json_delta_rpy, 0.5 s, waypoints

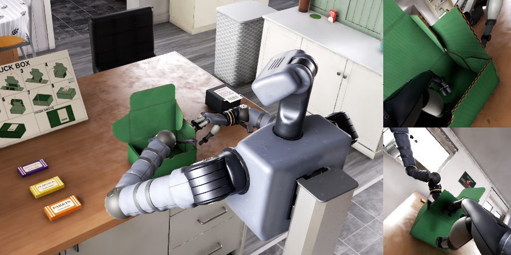R 572 -88 1023, 7 76 -64, 7 64 77, 59, tips 15 7 125, 24 79 125, 6 83 125, -10 40 66, -21 39 60. L 588 48 961, 13 -4 -99, -91 39 -14, 20, tips 7 -27 125, 24 -62 125, 6 -62 125, -10 -40 66, -21 -39 59. Base. Camera -671 803 2129, 67 -47 -57, -54 -84 6

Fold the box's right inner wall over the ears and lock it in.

{"right": {"position": {"x": 1.7, "y": 5.2, "z": -0.3}, "rotation": {"roll": -0.2, "pitch": 0.1, "yaw": 0.0}, "grip": 0.77, "thumb": {"thumb_x": -0.1, "thumb_y": -0.7, "thumb_z": -0.2}, "index": {"index_x": 1.6, "index_y": 22.5, "index_z": -1.6}, "middle": {"middle_x": 0.0, "middle_y": 7.8, "middle_z": 1.2}, "ring": {"ring_x": 0.0, "ring_y": 0.0, "ring_z": 0.2}, "little": {"little_x": 0.6, "little_y": 0.0, "little_z": -0.6}}, "left": {"position": {"x": -1.9, "y": -2.4, "z": -14.2}, "rotation": {"roll": -0.6, "pitch": 0.2, "yaw": 0.1}, "grip": 0.17, "thumb": {"thumb_x": 17.6, "thumb_y": -3.4, "thumb_z": 0.1}, "index": {"index_x": 0.1, "index_y": -0.2, "index_z": 0.1}, "middle": {"middle_x": -0.1, "middle_y": -0.2, "middle_z": 0.1}, "ring": {"ring_x": -0.1, "ring_y": -0.9, "ring_z": -0.6}, "little": {"little_x": 0.1, "little_y": -0.2, "little_z": -0.1}}}
